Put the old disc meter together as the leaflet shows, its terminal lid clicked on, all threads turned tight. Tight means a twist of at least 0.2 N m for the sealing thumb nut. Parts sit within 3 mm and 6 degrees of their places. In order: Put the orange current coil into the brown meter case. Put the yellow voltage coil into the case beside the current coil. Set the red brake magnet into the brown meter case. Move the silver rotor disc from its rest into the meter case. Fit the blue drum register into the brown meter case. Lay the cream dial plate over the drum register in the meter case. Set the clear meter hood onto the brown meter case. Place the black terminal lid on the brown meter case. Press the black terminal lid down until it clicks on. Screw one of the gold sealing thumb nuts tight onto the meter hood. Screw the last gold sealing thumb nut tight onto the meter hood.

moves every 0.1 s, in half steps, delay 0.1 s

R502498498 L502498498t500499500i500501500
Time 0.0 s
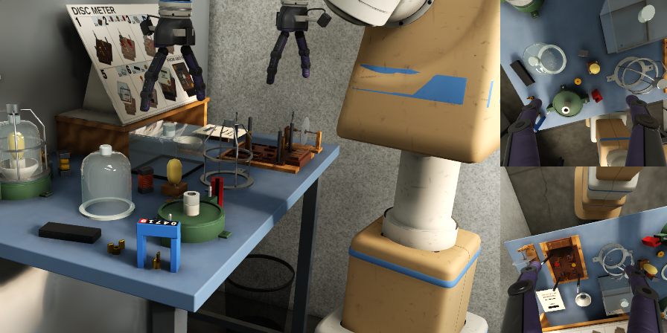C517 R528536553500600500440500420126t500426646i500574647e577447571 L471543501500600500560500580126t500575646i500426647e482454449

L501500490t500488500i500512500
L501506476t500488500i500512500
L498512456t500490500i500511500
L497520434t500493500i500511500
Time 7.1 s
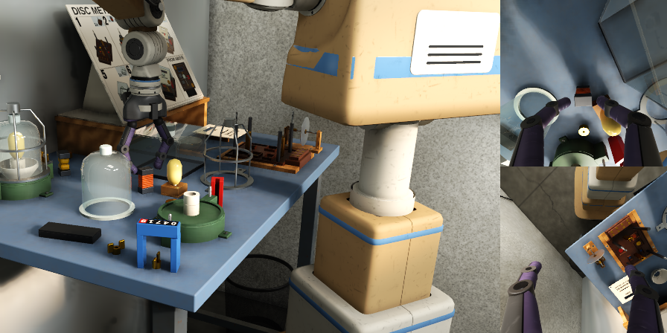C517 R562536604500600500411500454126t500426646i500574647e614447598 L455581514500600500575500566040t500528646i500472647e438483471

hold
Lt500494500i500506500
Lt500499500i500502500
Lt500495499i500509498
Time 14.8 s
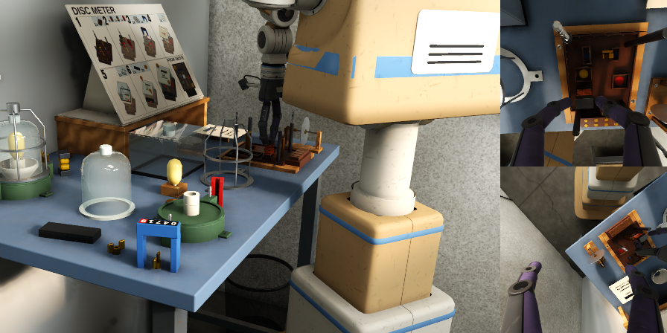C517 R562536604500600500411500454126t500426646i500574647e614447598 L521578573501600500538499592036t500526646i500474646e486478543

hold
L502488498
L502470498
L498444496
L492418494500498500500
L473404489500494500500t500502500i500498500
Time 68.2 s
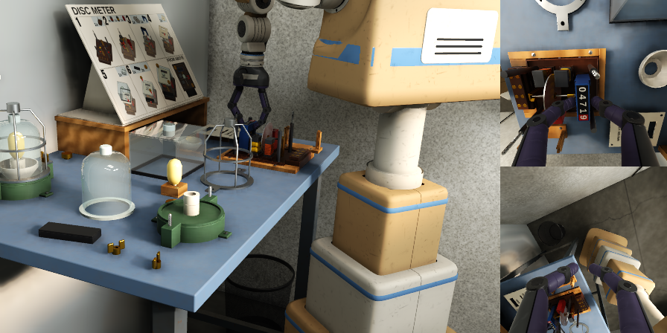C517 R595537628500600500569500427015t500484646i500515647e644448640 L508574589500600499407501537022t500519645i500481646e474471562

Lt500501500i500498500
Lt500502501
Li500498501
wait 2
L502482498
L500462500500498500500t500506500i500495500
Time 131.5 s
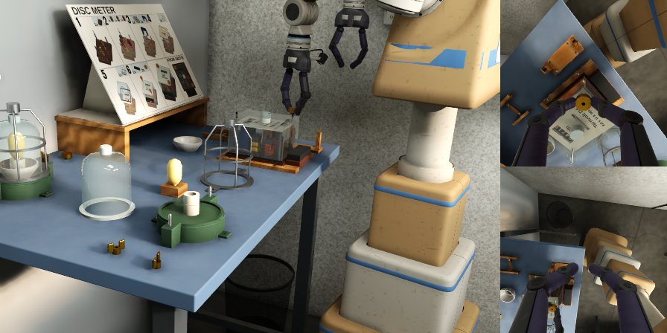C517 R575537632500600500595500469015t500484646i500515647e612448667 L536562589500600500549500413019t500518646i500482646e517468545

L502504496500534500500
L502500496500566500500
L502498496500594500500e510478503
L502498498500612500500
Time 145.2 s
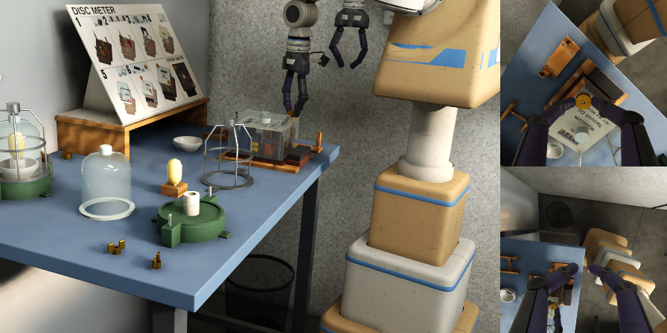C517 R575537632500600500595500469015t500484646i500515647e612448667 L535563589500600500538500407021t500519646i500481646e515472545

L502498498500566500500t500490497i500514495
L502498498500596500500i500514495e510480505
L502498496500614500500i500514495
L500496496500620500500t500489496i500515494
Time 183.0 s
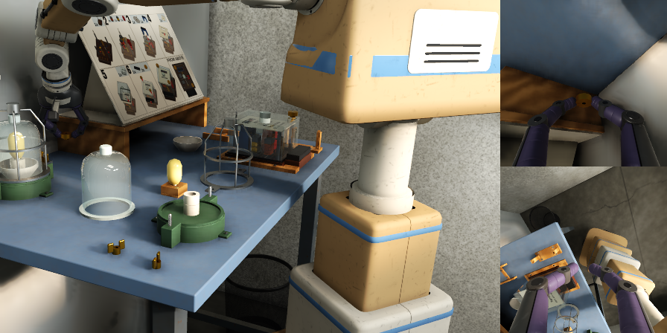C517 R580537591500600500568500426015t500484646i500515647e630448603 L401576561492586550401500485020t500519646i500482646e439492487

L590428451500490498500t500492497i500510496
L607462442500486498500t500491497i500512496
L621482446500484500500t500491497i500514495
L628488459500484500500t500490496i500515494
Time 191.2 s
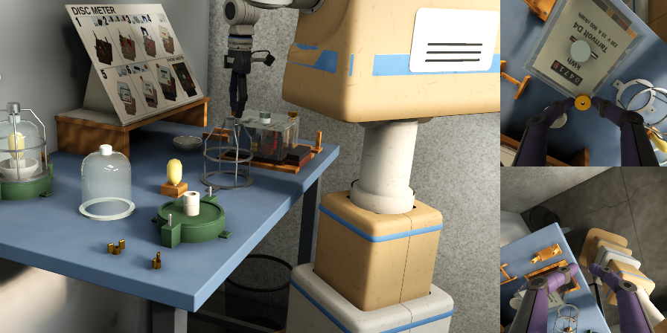C517 R581537592500600500568500426015t500484646i500515647e630448603 L500563579500600500527500404023t500519646i500480647e472472538

L500498496500504500500t500497498i500507497
L502498496500530500500t500496499i500507498
L502496496500564500500
L500496496500592500500
L500496498500610500500i500508498
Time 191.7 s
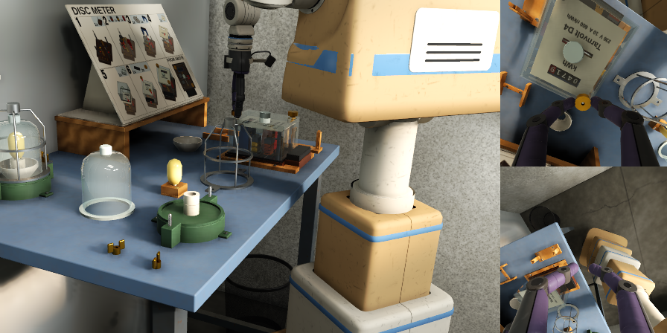C517 R581537592500600500568500426015t500484646i500515647e630448603 L500563579500600500507500400021t500518645i500480646e473471538

L502498498500616500500t500495498i500510497e516476503
L502498498500618500500t500494498i500511496
L502496496500618500500t500492498i500512496
L502496496500618500500t500491497i500513495
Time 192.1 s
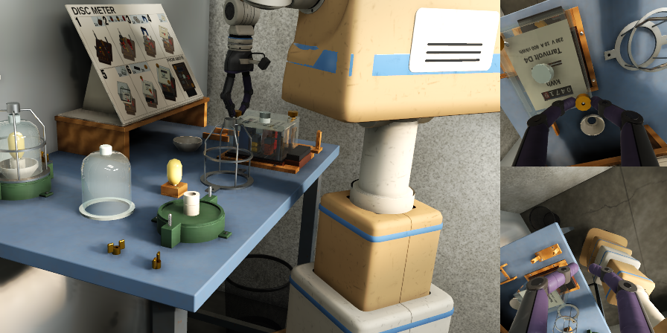C517 R581537591500600500568500426015t500484646i500515647e630448603 L500563579500600500434500425020t500518646i500481646e475466538

L502496496500620500500t500490496i500515495e516478501
L502498496500618500500e510488501
L502496498500620500500
L502498498500616500500e502502502
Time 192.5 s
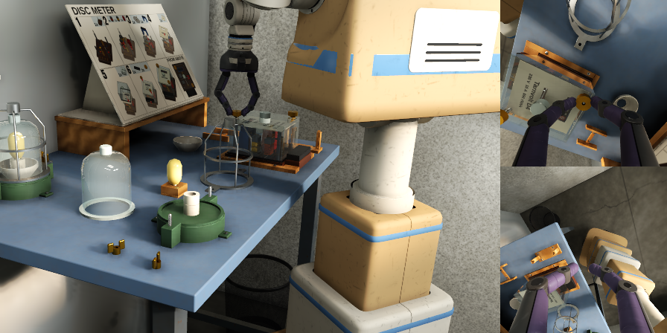C517 R581537592500600500568500426015t500484646i500515647e630448603 L500563579500600500400500499019t500518646i500482646e477462538

L502498498500620500500e500506502
L500496498500616500500
L502496498500618500500e500504502
L502498496500616500500
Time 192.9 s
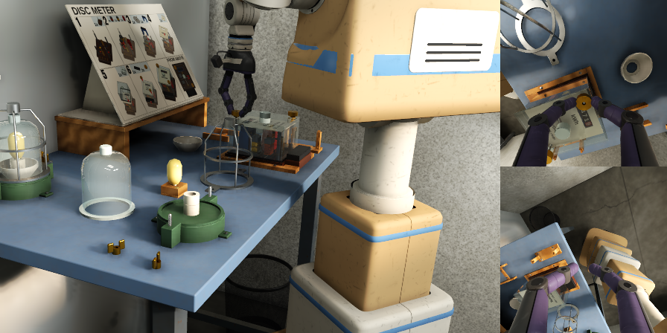C517 R581537591500600500568500426015t500484646i500515647e630448603 L500563579500600500439500580019t500518646i500483646e478462538

L502498496500618500500e498508502
L502496496500616500500
L502498498500616500500e500506502
L502498498500620500500e500506502
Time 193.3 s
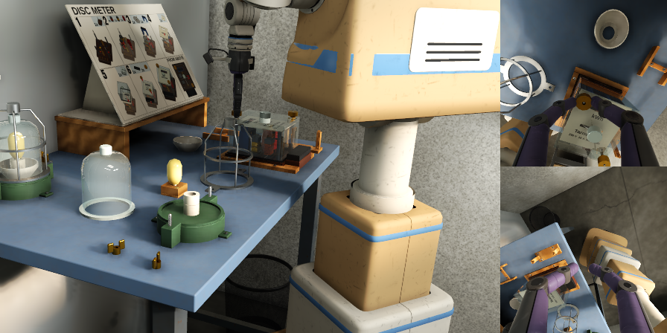C517 R581537592500600500568500426015t500484646i500515647e630448603 L500563579500600500506500600019t500518646i500483646e478462538

L502496496500618500500
L502496496500618500500e502502502
L502496496500616500500e498508502
L500496498500616500500
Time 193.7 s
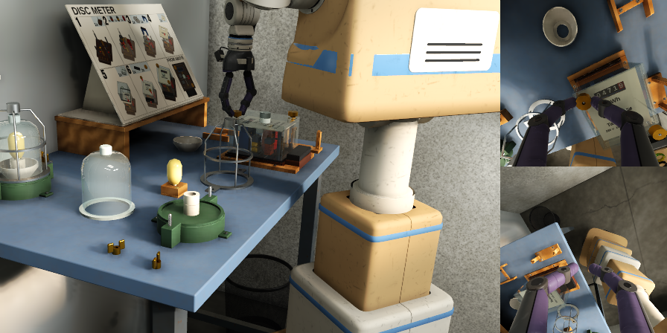C517 R581537592500600500568500426015t500484646i500515647e630448603 L500563579500600500584500554019t500518645i500482646e477462538

L500496498500616500500e500504502
L502496496500614500500
L500496496500606500500
L500496498500586500500
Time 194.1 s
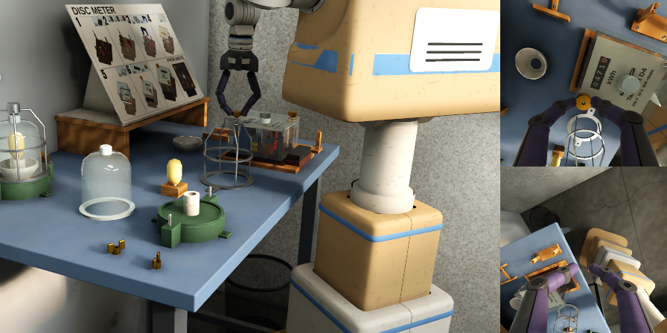C517 R581537592500600500568500426015t500484646i500515647e630448603 L500563579500600500599500485019t500518645i500482646e478462538

L500496498500552500500
Lt500493498i500509497
L500496496t500496499i500505498
hold
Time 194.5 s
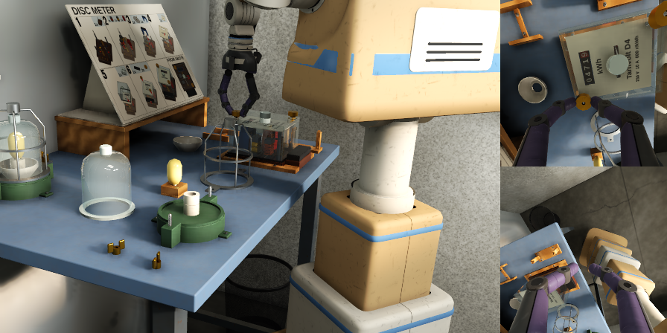C517 R581537592500600500568500426015t500484646i500515647e630448603 L500563579500600500585500447020t500518646i500482647e479460538

Lt500496499i500504499
Lt500499500i500502500
Lt500501500i500499500
Lt500503500i500498500
L500498498500494500500t500505500i500496500
L500498498500466500500t500505500i500495500
L500498498500432500500t500503500i500497500
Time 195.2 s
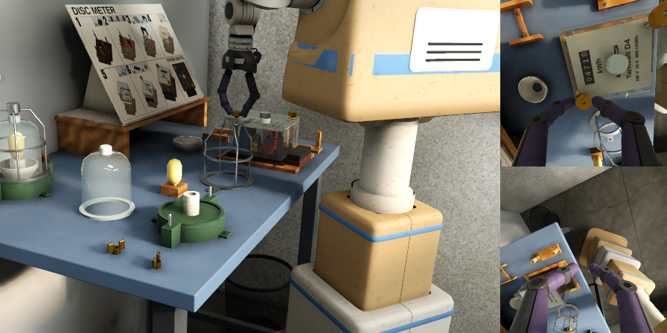C517 R581537592500600500568500426015t500484646i500515647e630448603 L500563579500600500586500448027t500522646i500479647e479460538

L500498498500402500500
L500496498500384500500
L500498496500376500500
L500498496502374500500
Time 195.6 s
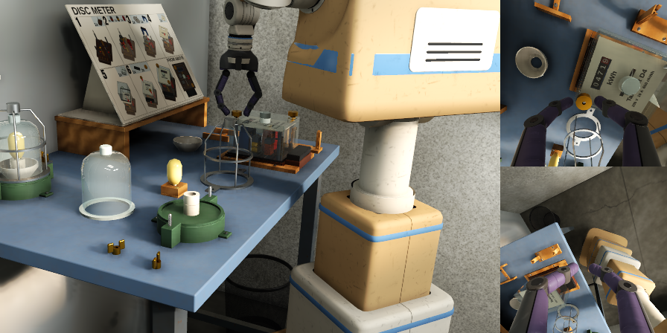C517 R581537592500600500568500426015t500484646i500515647e630448603 L500563579500600500600500508032t500525646i500476647e476464538

L502498496500376500500
L502498498500374500500
L500498498500376500500
L500498498500372500500
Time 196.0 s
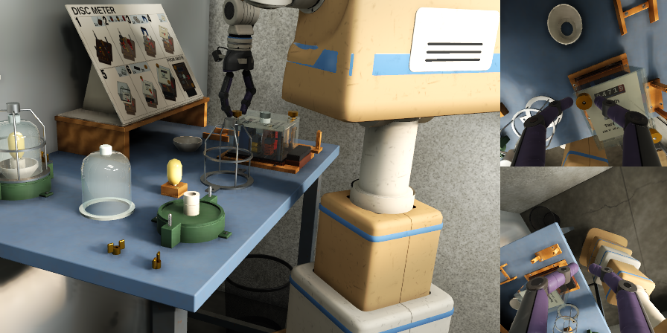C517 R581537591500600500568500426015t500484646i500515647e630448603 L500563579500600500557500582032t500525646i500476647e473469538

L500498496500374500500e500510502
L502498496500376500500
L502496498500376502500e506498504
L502496498500374500500e506500504
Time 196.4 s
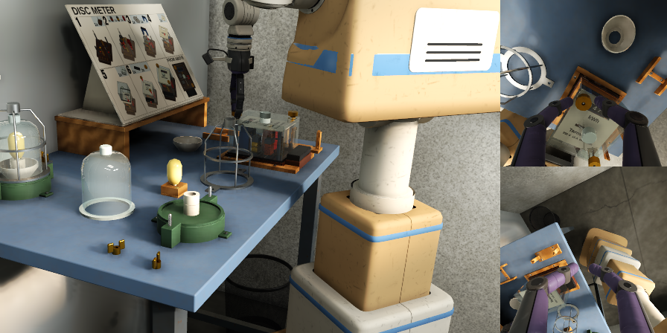C517 R581537592500600500568500426015t500484646i500515647e630448603 L500563579500600500472500596032t500525646i500476647e472472537

L500496498500376500500e504496502
L500498496500374500500
L500498498500374500500e502502502
L500498498500374500500e504498502
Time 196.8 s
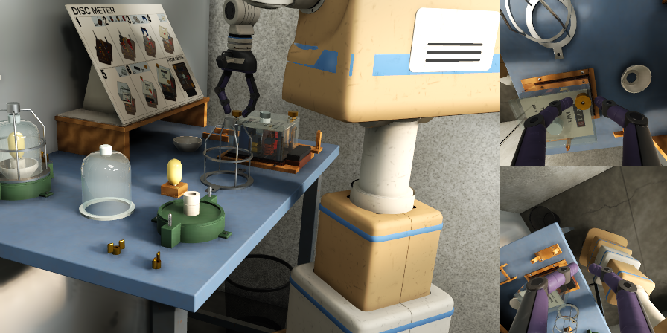C517 R581537592500600500568500426015t500484646i500515647e630448603 L500563579500600500408500538032t500525646i500476647e472472538

L502496498500376500500e504496502
L502498496500372500500e500498500
L500498496500374500500e502502502
L500498498500372500500e502502502
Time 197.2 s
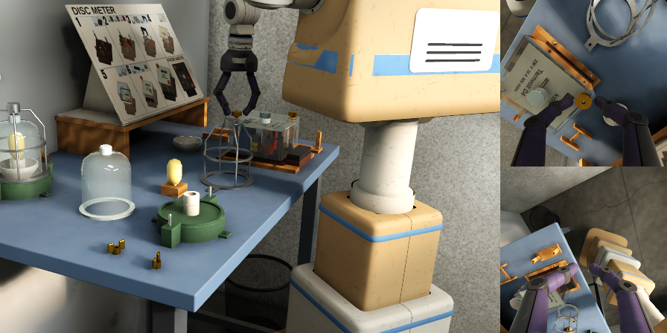C517 R581537592500600500568500426015t500484646i500515647e630448603 L500563579500600500411500453032t500525646i500476647e472472538

L500498498500374500500e502502502
L500498496502374500500t500495500i500506500e504498502
L502496496502392500500
L502496498500408500500t500495500i500506500
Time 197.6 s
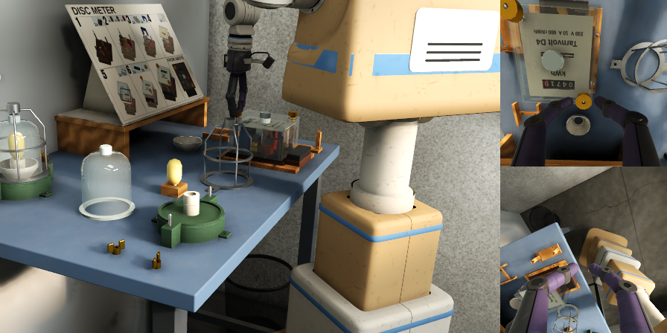C517 R581537592500600500568500426015t500484646i500515647e630448603 L500563579500600500490500400027t500522646i500479647e472472538

L500498498500444500500i500504499
Lt500495498i500509497
Lt500491496i500514494
L500498496500504500500t500489496i500515494
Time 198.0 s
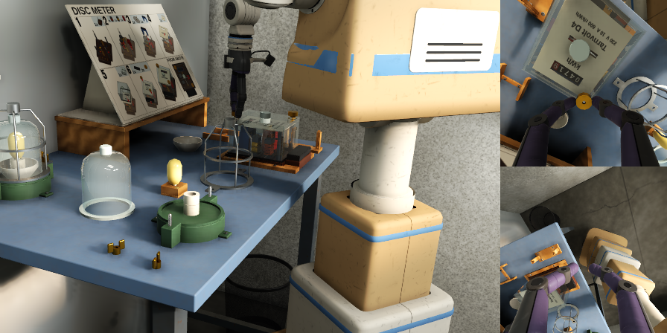C517 R581537592500600500568500426015t500484646i500515647e630448603 L500563579500600500524500403021t500520646i500482647e472473538

L500496496500532500500t500489496i500516494e506490502
L500496496500566500500
L502496498500598500500
L502496498500614500500e510478501
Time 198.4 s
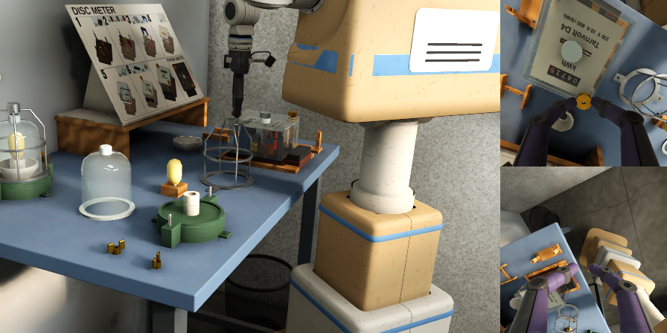C517 R581537592500600500568500426015t500484646i500515647e630448603 L500563579500600500494500400019t500518645i500483646e473471538

L500496498500620500500
L500496496500620500500
L500496496500624500500e514478501
L500496496500622500500
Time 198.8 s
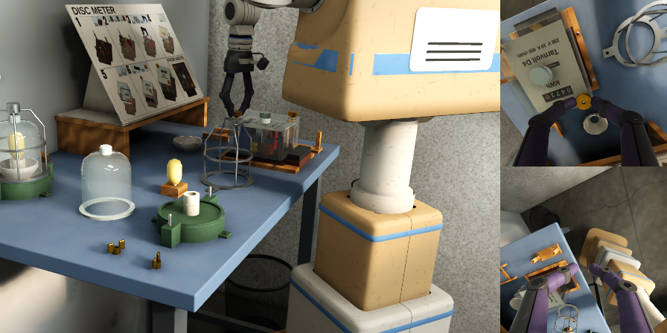C517 R581537592500600500568500426015t500484646i500515647e630448603 L500563579500600500421500439019t500518645i500483646e475466538

L500496496500620500500
L500496498500620500500
L500496498500624500500
L500496498500624500500e504498502
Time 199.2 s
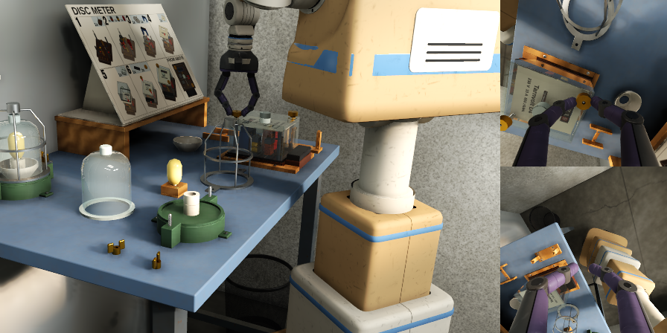C517 R581537592500600500568500426015t500484646i500515647e630448603 L500563579500600500402500520019t500518645i500483646e477462538

L500496496500622500500
L500498496500620500500e500504502
L500496498500622500500e500506502
L500496498500620500500
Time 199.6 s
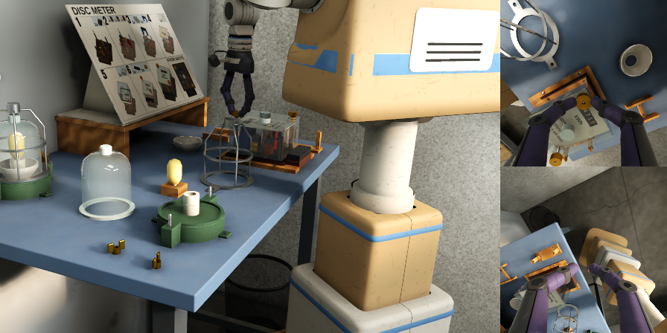C517 R581537592500600500568500426015t500484646i500515647e630448603 L500563579500600500442500582019t500518645i500483646e477462538

L500496498502620500500e502502502
L500496498502622500500e502502502
L500498498500624500500e500504502
L500496498500622500500e500506502
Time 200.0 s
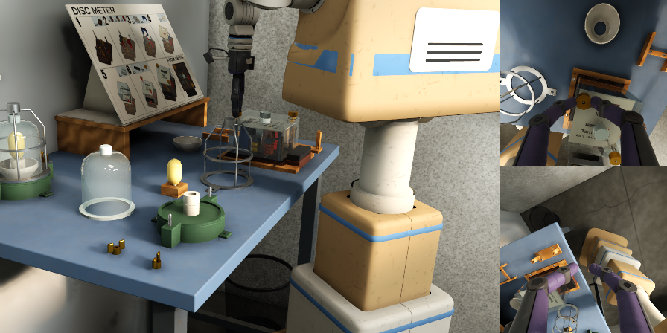C517 R581537591500600500568500426015t500484646i500515647e630448603 L500563579500600500524500597019t500518645i500483646e477462538

L500496498500624500500
L500496498502622500500e500502500
L500496498502624500500e498502500
L500498498500624500500e500504502
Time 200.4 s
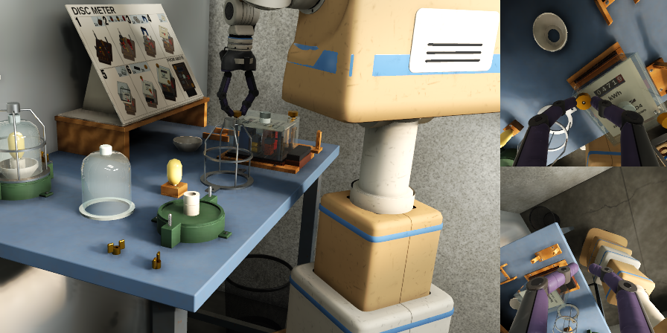C517 R581537592500600500568500426015t500484646i500515647e630448603 L500563579500600500589500546019t500518645i500483646e478462538

L500496498500624500500
L500496498500620500500
L500496498500608500500
L500496498500590500500
